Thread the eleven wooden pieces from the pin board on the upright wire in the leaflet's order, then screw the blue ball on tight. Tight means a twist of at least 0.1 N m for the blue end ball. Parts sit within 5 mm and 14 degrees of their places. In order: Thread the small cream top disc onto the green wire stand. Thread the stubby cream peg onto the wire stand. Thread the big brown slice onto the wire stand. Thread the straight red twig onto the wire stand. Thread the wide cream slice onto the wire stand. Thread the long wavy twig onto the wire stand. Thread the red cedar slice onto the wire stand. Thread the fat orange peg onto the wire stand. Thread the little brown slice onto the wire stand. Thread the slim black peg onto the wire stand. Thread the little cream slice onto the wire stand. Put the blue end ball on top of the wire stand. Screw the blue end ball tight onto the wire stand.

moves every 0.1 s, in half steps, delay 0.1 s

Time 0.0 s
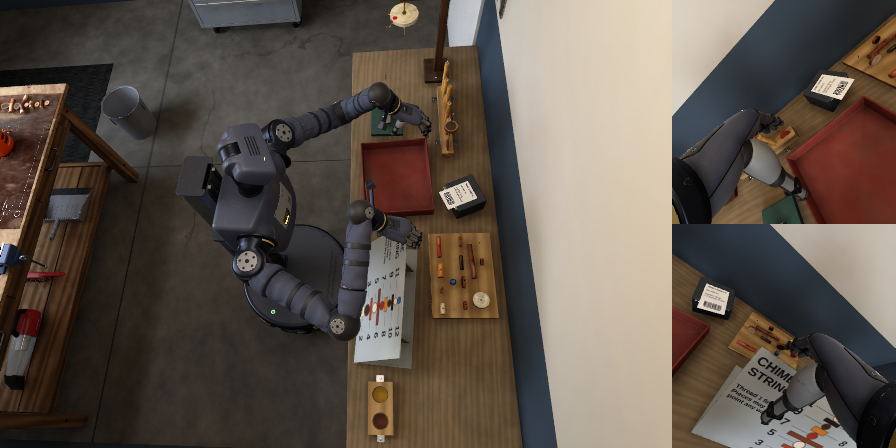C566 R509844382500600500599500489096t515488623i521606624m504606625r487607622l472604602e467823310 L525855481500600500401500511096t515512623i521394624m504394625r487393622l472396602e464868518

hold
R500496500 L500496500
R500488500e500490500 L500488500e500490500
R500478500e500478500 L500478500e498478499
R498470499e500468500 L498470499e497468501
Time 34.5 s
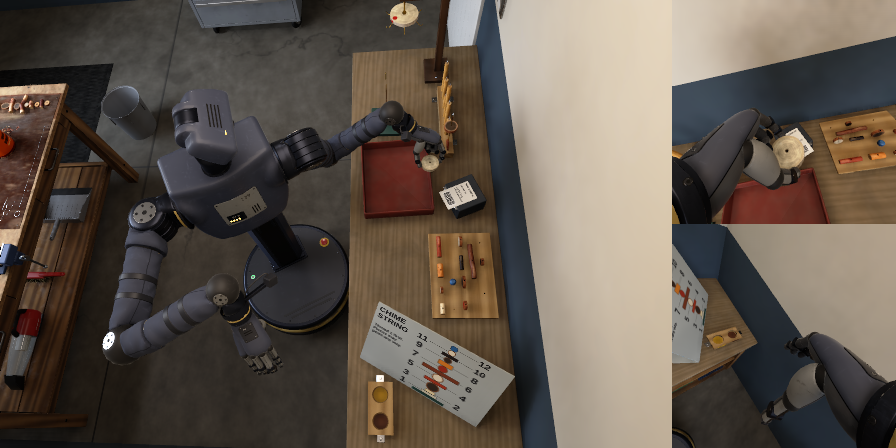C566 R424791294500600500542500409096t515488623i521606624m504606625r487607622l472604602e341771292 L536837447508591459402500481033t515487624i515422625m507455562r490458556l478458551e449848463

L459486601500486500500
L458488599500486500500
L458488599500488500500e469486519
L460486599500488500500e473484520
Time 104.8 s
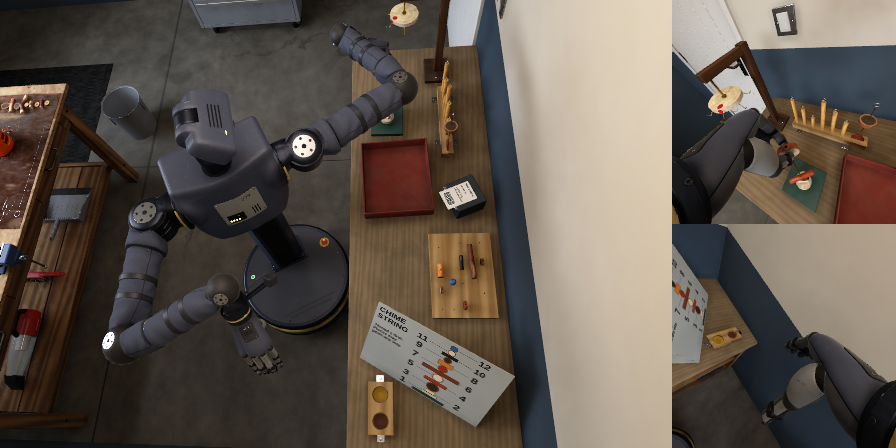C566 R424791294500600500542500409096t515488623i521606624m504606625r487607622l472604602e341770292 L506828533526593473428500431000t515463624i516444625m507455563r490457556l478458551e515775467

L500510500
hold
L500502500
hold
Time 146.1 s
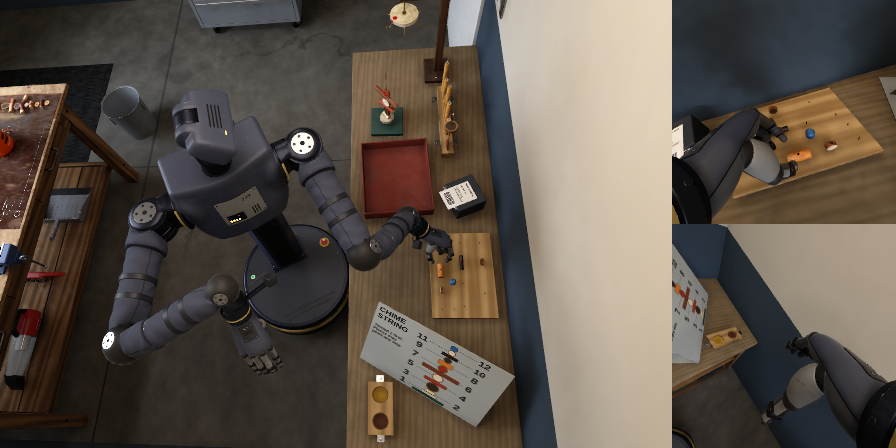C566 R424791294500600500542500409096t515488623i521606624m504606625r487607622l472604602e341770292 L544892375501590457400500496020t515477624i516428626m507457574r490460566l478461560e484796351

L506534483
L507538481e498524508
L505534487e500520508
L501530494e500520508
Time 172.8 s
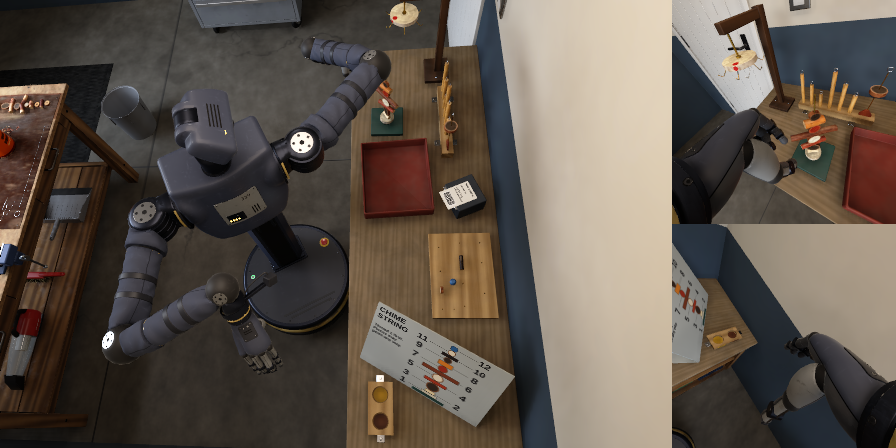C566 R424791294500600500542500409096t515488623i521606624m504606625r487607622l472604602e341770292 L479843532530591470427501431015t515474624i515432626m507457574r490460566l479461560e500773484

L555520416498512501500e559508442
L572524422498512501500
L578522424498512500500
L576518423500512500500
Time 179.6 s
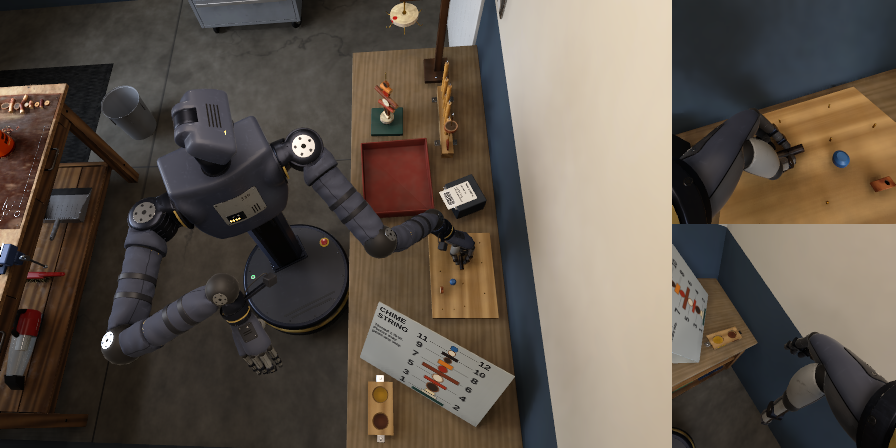C566 R423791294500600500542500409096t515488623i521606624m504606625r487607622l472604602e341770292 L565905378501591457400500497003t516467624i516443626m507457571r490460563l479460556e495809364

Li502512496m500500497r500500497l501500498
Lm500500497r500500497l500500498
hold
Lm500500497r500499497l500500498
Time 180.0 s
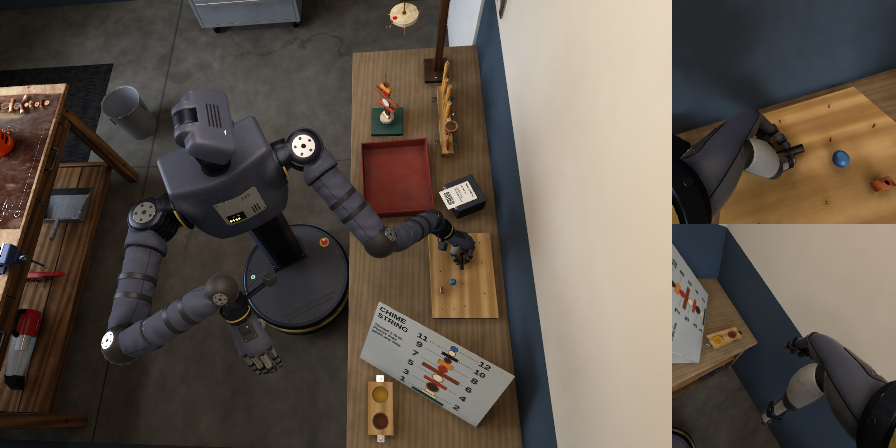C566 R423791294500600500542500409096t515488623i521606624m504606625r487607622l472604602e341770292 L565905378501591457400500497003t516467625i517443626m507456567r490460560l479460554e495809364

hold
Lm500500497l500499498
L500498500m500499498r500499499
L500486500
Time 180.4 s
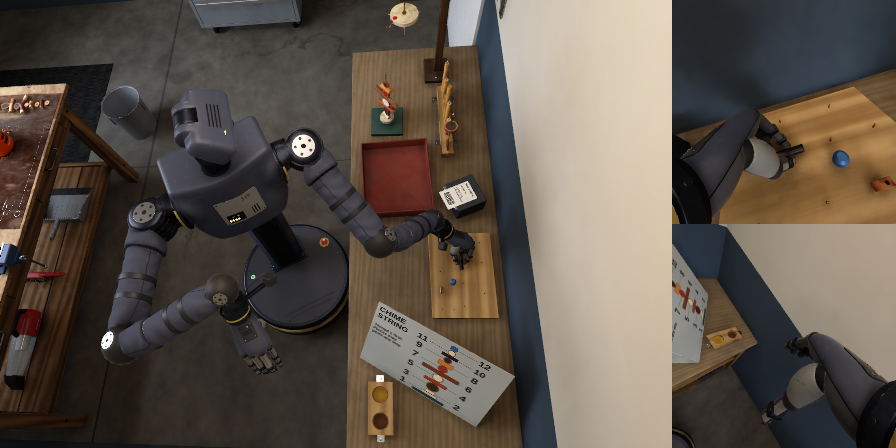C566 R423791294500600500542500409096t515488623i521606624m504606625r487607622l472604602e341770292 L565905378501591458400500497003t516467625i517443626m507456564r490459557l479460552e495809364

L502468500t501490497i501510496m500499499r499499499l500499499
L500452502t501493498i500506498r499499499
L496438518500498500500t501494498i500505498m500500501r500499500l500500501e508454485
L492426541500494500500m500501502r500500502e513446489
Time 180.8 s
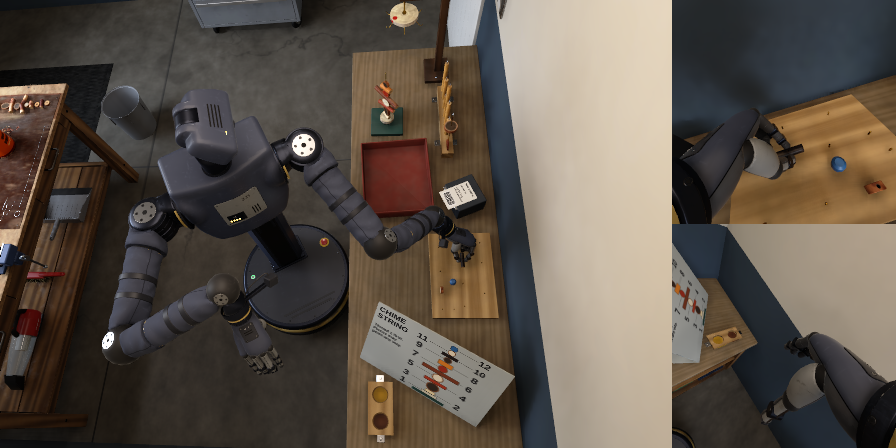C566 R424791294500600500542500409096t515488623i521606624m504606625r487607622l472604602e341770292 L565895379502591458400500496004t516467624i516443626m507455563r490458557l478459551e495802361

L491426564500490500500i501507498m500501503l501501502e517450496
L488432577500486500500t500493498i501508498m500500501l501500501e520460503
L486436583500486502500t501492498i502509497r500499500e522468509
L486436583500486502500t501490498i502510497m500499498r500499498l500499499e525468514
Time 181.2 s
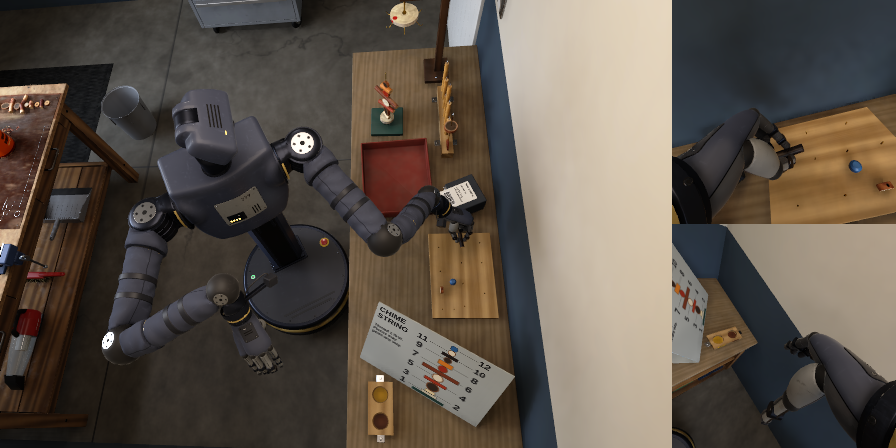C566 R424791294500600500542500409096t515488623i521606624m504606625r487607622l472604602e341770292 L562879396506591458401500486003t516467624i516443626m507456565r490458558l479459553e499793361

L487436581500486500500t501489497i502511496e528468519
L486438583500486500500t501488496i501512496m500500498l500499499e529474523
L484440585500486500500l500500499e532478530
L479444588500486500500r500499499e533480533
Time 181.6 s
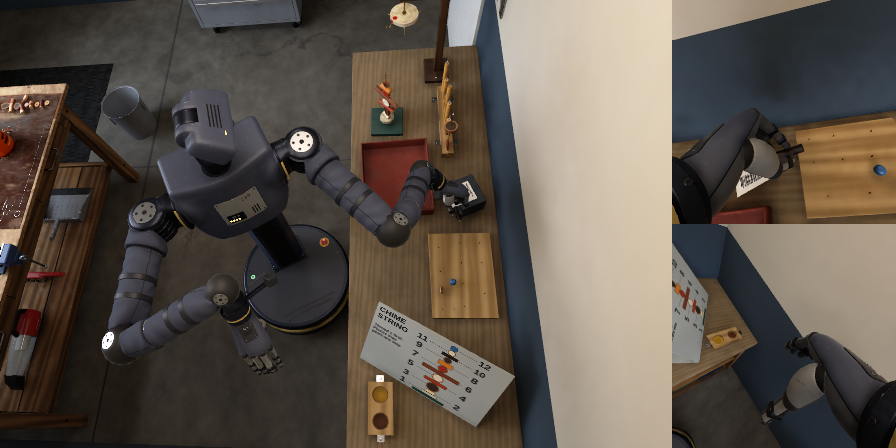C566 R424791294500600500542500409096t515488623i521606624m504606625r487607622l472604602e341770292 L559865414511591459403500475003t516467624i516443626m507455563r490457557l478458551e506786366

L475448589500486500500t501492498i502509497e534484537
L471452588500486502500t501493498i501507497
L467456589498486501500t501494499i501506498m500500501
L462462590500486500500m500500502r500501502l501501502
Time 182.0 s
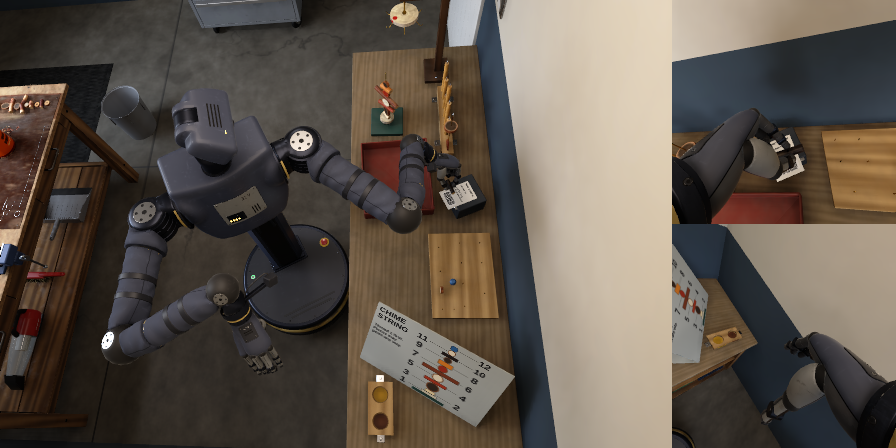C566 R424791294500600500542500409096t515488623i521606624m504606625r487607622l472604602e341770292 L553854434515591460406500465003t516468624i516443626m507455563r490457556l478458551e513784375

L460464591500486500500t500494499m500500502
L458466591500484500500m500500502r500501502e537498568
L458468591500484500500
L458468591500486500500
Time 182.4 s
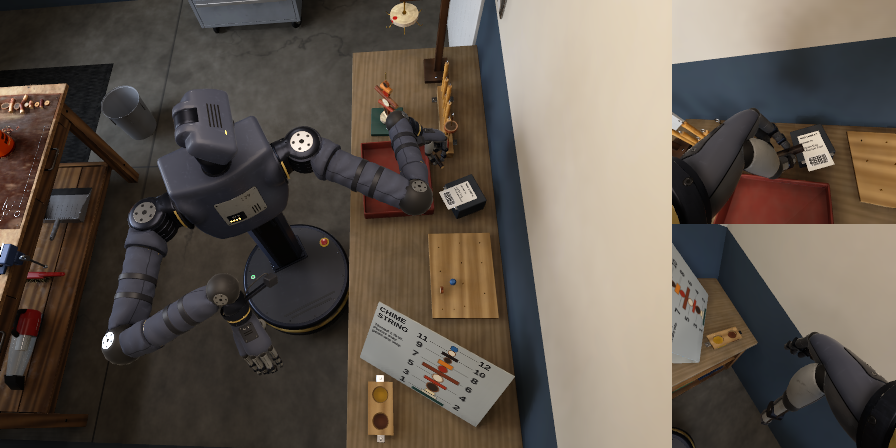C566 R424791294500600500542500409096t515488623i521606624m504606625r487607622l472604602e340770292 L544846454520591463411500454004t516468625i516443626m507455566r490458559l479459553e521784389

L456468590500486500500
L458468591500486500500
L458468591500486500500
L456466590500486500500
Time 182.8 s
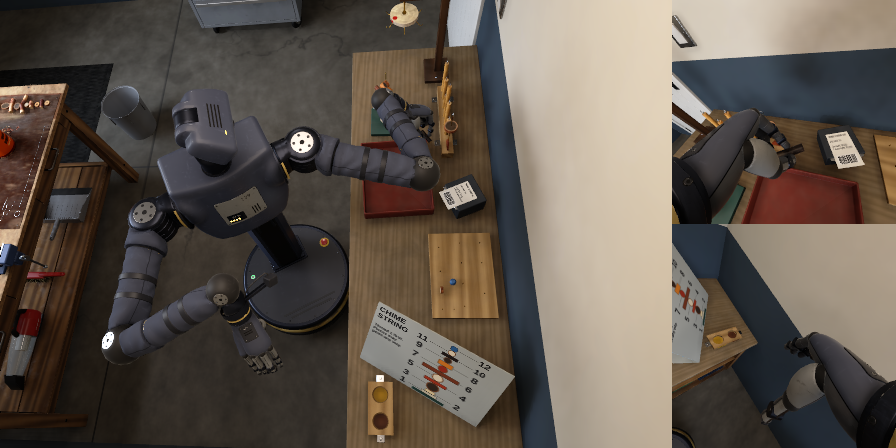C566 R424791294500600500542500409096t515488623i521606624m504606625r487607622l472604602e341770292 L535839475524591465417500444004t516468625i516443626m507455566r490458559l479459553e527786408

L456466590500486500500
L458468591500486500500
L458470591500486500500
L456472590500486500500
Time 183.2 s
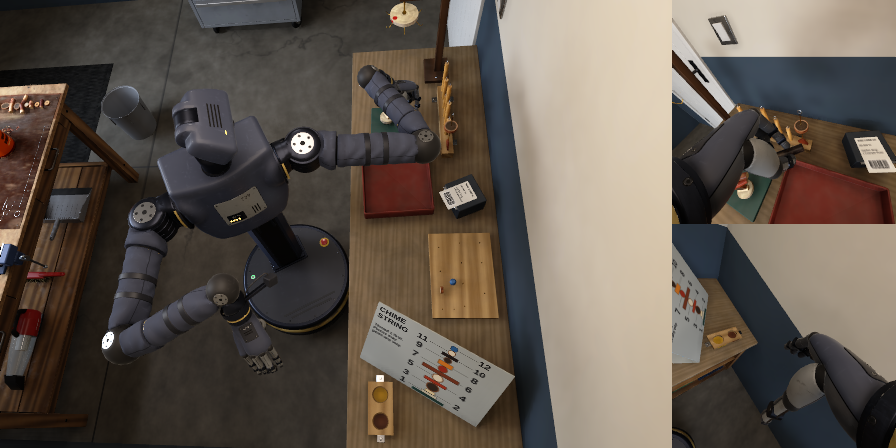C566 R424791294500600500542500409096t515488623i521606624m504606625r487607622l472604602e340770292 L526832495527591468423500436004t516468625i516443626m507455566r490458559l479459553e528784429

L456476588500488500500
L458484582500492500500
L459492577
L460498575
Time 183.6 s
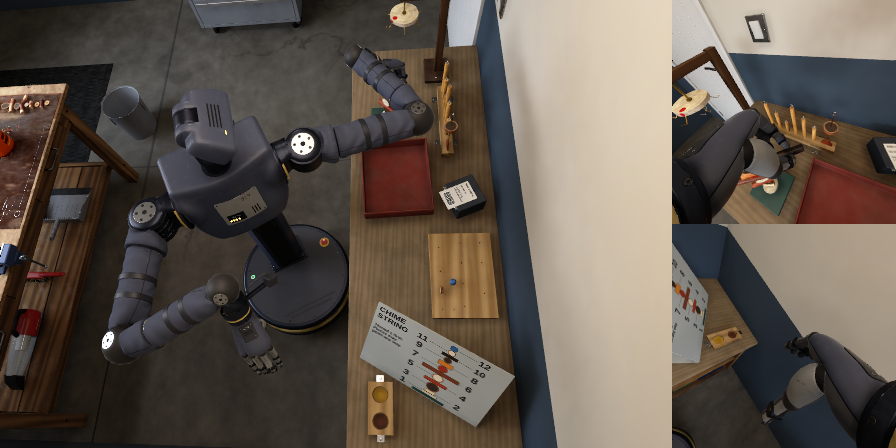C566 R424791294500600500542500409096t515488623i521606624m504606625r487607622l472604602e341770292 L516828514529590469427500431004t516468625i516443626m507455566r490458559l479459553e524780449

L460500575
L460502573t501492498i501508498
L465502562t501491497i501509497m500500499r500500499
L475502543t501490497i502510497m500500498l500499499
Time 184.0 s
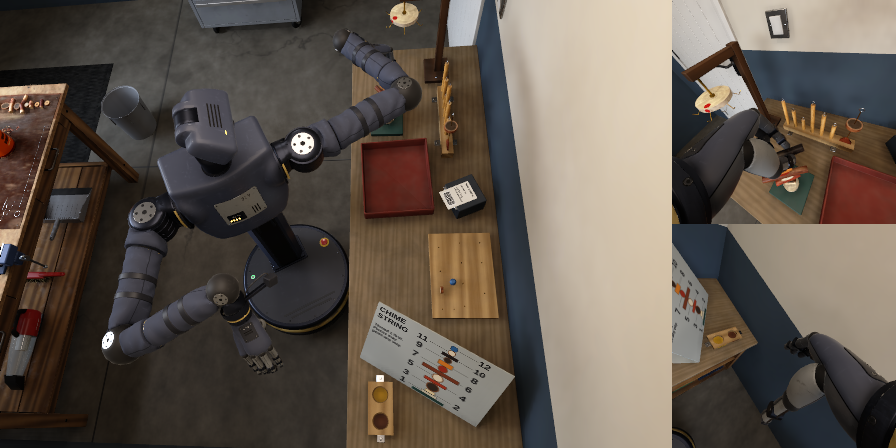C566 R424791294500600500542500409096t515488623i521606624m504606625r487607622l472604602e341770292 L508829530529590469427500431003t516467625i516443626m507455566r490458558l479459553e516776466

L486500525t501489497i502511496r499499498
Lt501490497i502510497m500500498l500499499
L500500500502498500500t501494498i501506498m500500499
L500500500m500500501r500500501l500500501
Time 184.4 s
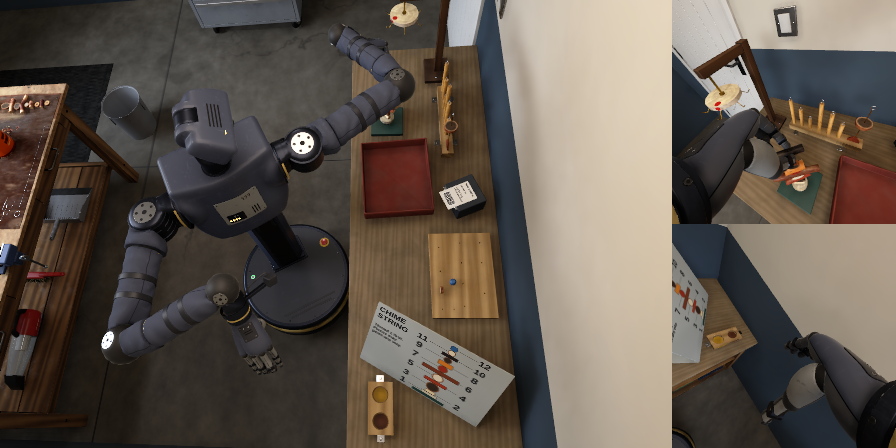C566 R424791294500600500542500409096t515488623i521606624m504606625r487607622l472604602e341770292 L506829533529591470428500431003t516467624i516443626m507455563r489457557l478458552e514775469

Li500506498m499500502r500501502l501501501
L500502502m499501502l501501502
L501508502m500501502
L503512503
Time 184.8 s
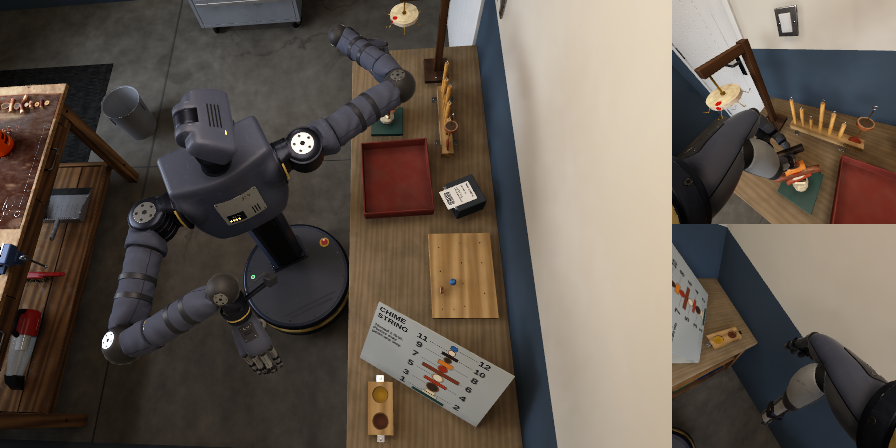C566 R424791294500600500542500409096t515488623i521606624m504606625r487607622l472604602e341770292 L506829533529591470428500431003t517468624i516443626m506456566r490458559l479459554e514775469

L502514500
L500512500
L500512500
L500508500
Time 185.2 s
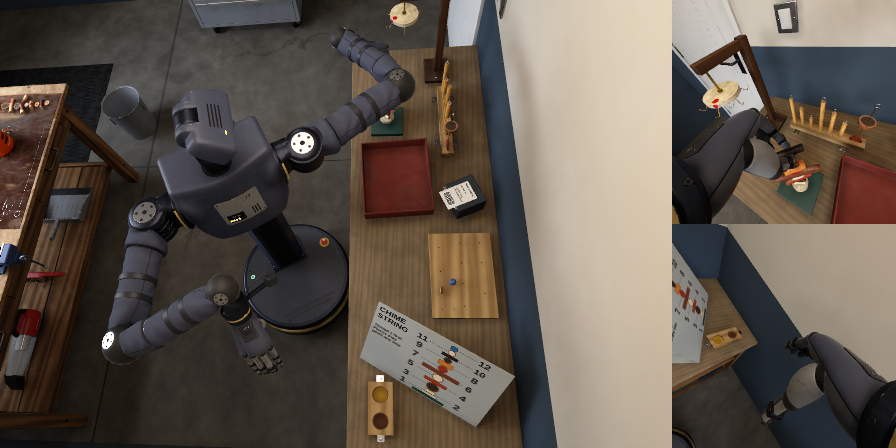C566 R424791294500600500542500409096t515488623i521606624m504606625r487607622l472604602e341770292 L506832533529591470428500431003t516468624i516443626m507456566r490458559l479459554e514775469

hold
hold
L500512500
L500524500
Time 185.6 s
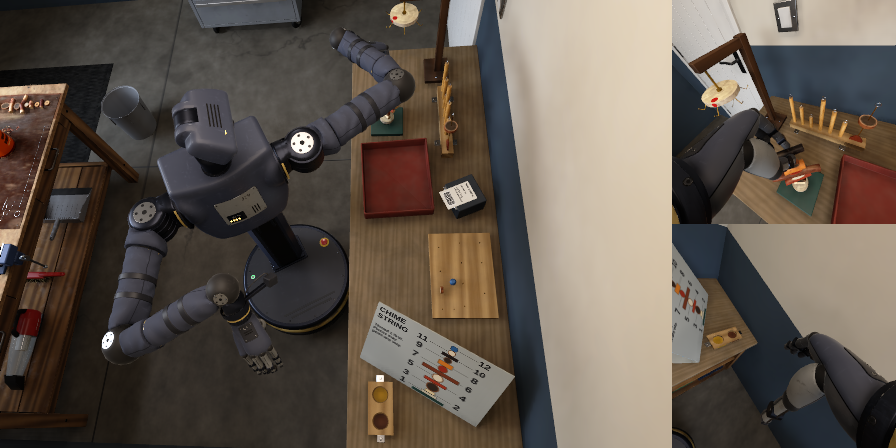C566 R424791294500600500542500409096t515488623i521606624m504606625r487607622l472604602e341770292 L506834533529591470428500431003t516468624i516443626m507456567r490458559l479459554e514775469

L500532500
L500538500
L500534500
L500526500t500496499i501504499
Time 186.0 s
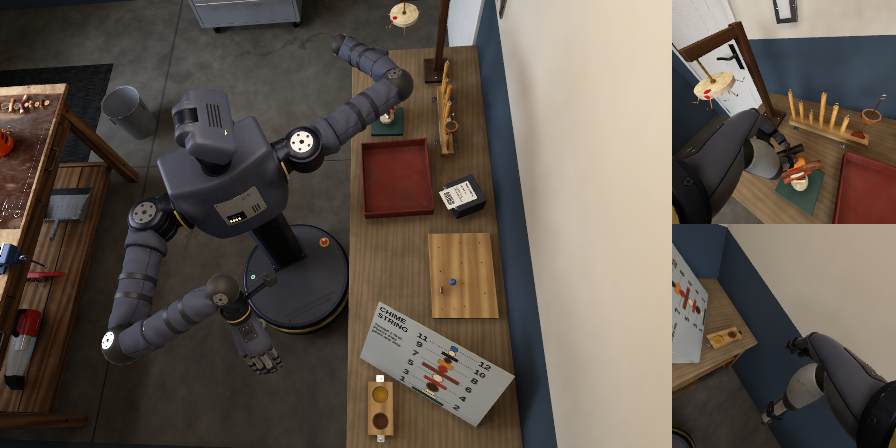C566 R424791294500600500542500409096t515488623i521606624m504606625r487607622l472604602e341770292 L506841533529591470428500431003t517468624i516443626m507456567r490458559l479459554e513776471

Lt500499500i500501500
L500504500t500501500i500499500
Lt500502500i500498500
Lt500503500i499497500
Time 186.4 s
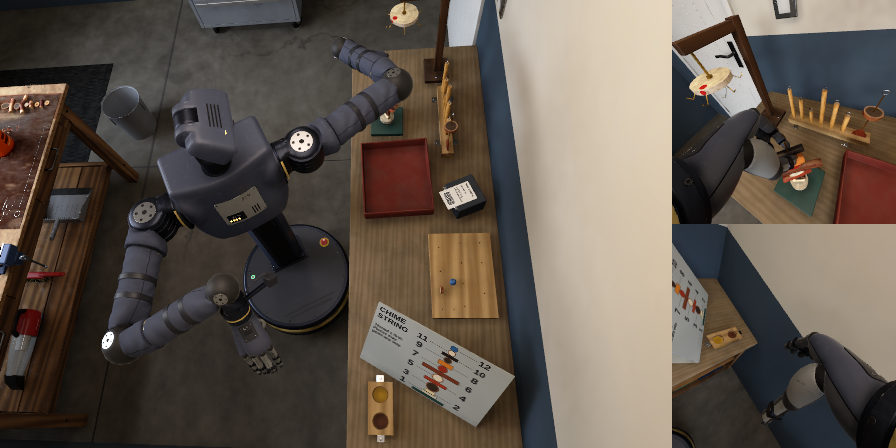C566 R424791294500600500542500409096t515488623i521606624m504606625r487607622l472604602e341770292 L506843533529591470428500431006t516469624i516441626m507456567r490458559l479459554e512776471

Lt500504500i499496500
Lt499504500i499492500m500500502r500501503l500501502
Lt499502500r500502503l500501504
Lt499500500m500500502r500502504l500501504
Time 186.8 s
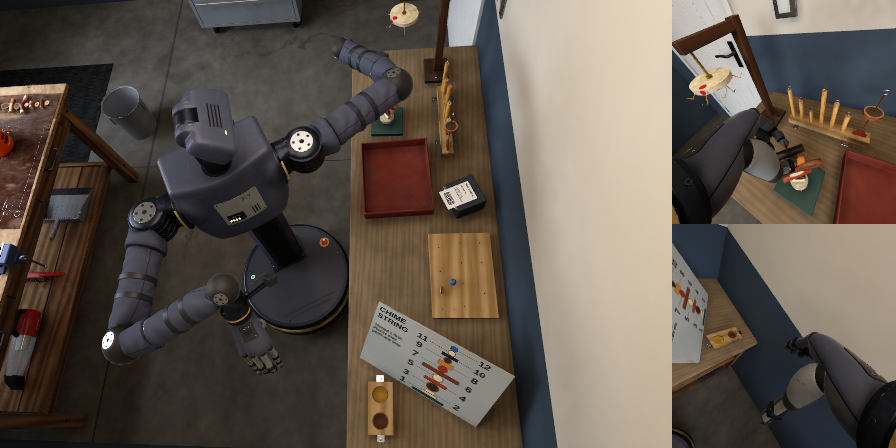C566 R424791294500600500542500409096t515488623i521606624m504606625r487607622l472604602e341770292 L506843533529591470428500431013t516474624i515434626m507456568r490459561l478460556e512776471

Li500499499m500500502l501501503
Lm500500502r500500502l501500502
Lm499500502r500500502
Lm499500502l500500501
Lm500500502r500500501
Lm500500502
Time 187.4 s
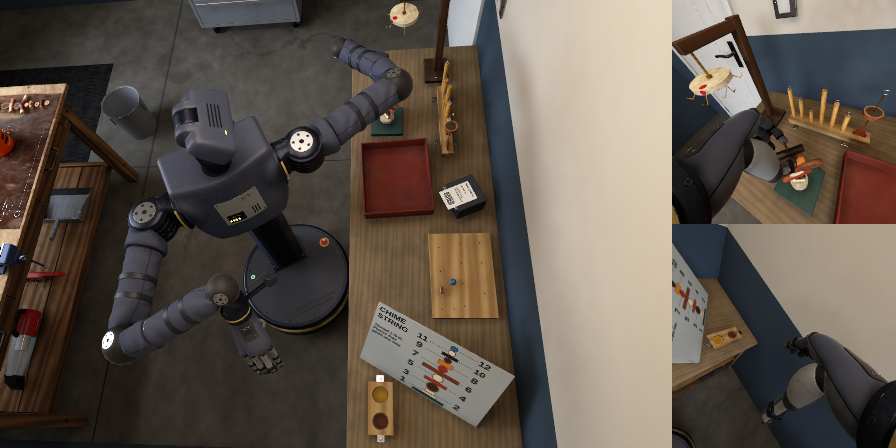C566 R424791294500600500542500409096t515488623i521606624m504606625r487607622l472604602e341770292 L506843533529591470428500431013t515473625i515433625m506457573r490460565l478461560e512776471

Lm500500502
Lm500500502
L498498501
L492486508
L481474520
L462474540
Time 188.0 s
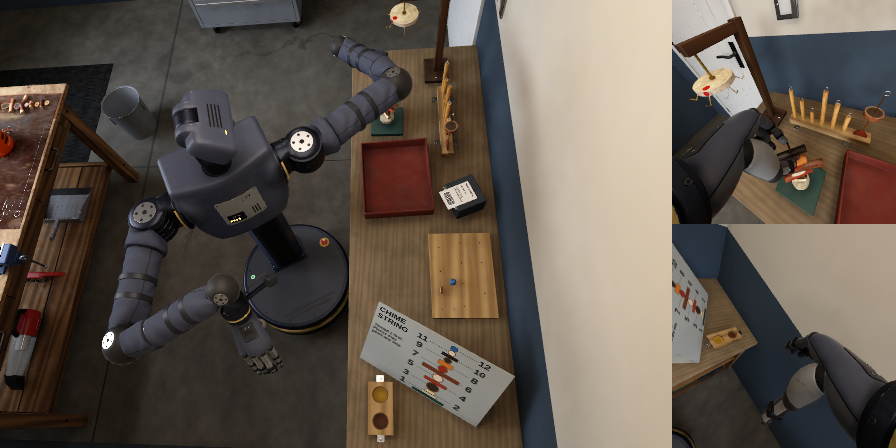C566 R424791294500600500542500409096t515488623i521606624m504606625r487607622l472604602e341770292 L504840536529591470428500431013t515473625i515433625m506457574r490460565l478461560e511776473

L442482554t500499500i500499500
L426486542t500495499i500504499m500500499l500500499
L418484517t500499500i500502500m499500500l501500500
L420484475t500496499i500503500m500500499e475486521
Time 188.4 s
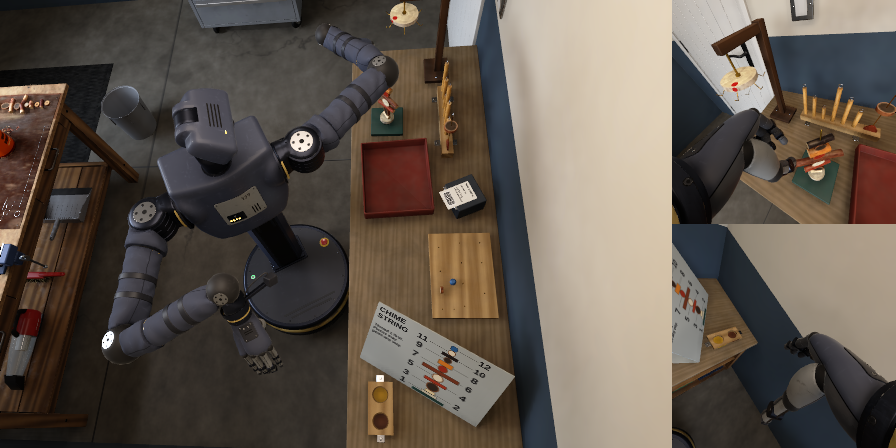C566 R424791294500600500542500409096t515488623i521606624m504606625r487607622l472604602e341770292 L489836544529591470428500431010t515470624i515435625m506457574r490460565l479461559e501774484

L431486434500502500500t500493498i501506499m500500498r500499498l500499498
L464494411500504500500t500502500i500500501m500500501r500500501l500500501
L498506403500506500500r500500501l500500501
L536518410498510501500
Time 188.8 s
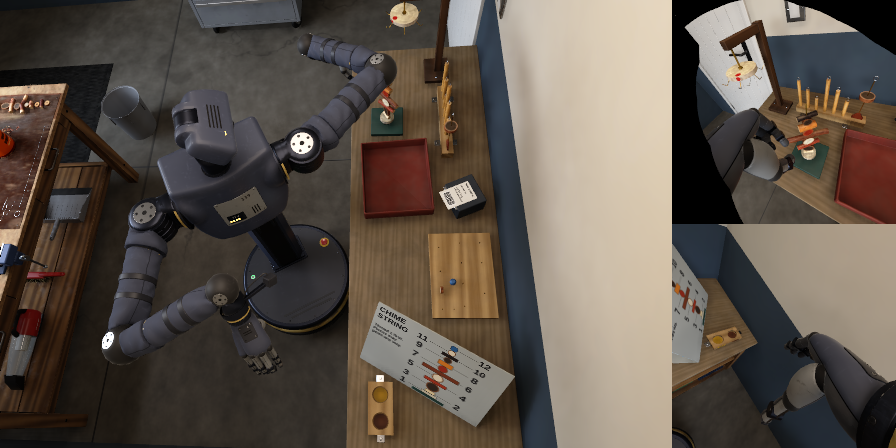C566 R423791294500600500542500409096t515488623i521606624m504606625r487607622l472604602e341770292 L480835527529591470426501432009t515470624i515435626m506457574r490460566l479461560e504774480

L562524420498512501500i500499500
L574528423498512500500
L574526423500512500500
L570522420500512500500
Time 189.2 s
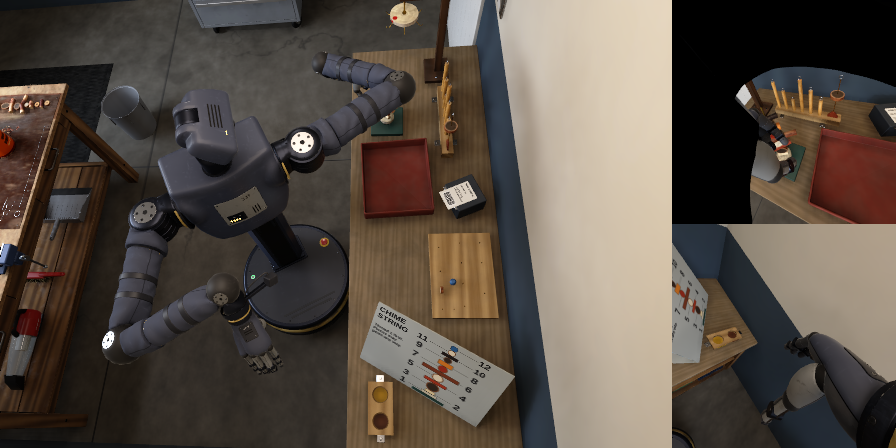C566 R424791294500600500542500409096t515488623i521606624m504606625r487607622l472604602e341770292 L495841509526591467421500439011t515472624i516434626m506457574r490460566l479461560e517778464

L567520417498512500500
L563518416498510500500
L564516414500510500500
L562514412500512500500
